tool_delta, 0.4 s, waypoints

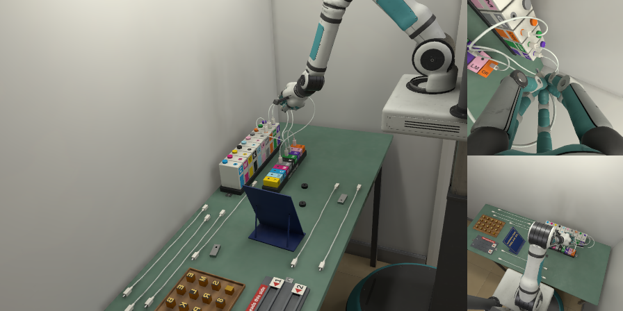R 141 701 1701, -33 60 73, 50 -54 68, 5, tips 0 -9 142, 12 -4 149, 9 6 144, -8 7 143, -12 -4 149. Base. Camera 1775, -5 48 88, 99 10 0

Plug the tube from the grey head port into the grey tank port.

R524456519505510452495t500504498i474509482m489491491r511491492l524508483 B500500500
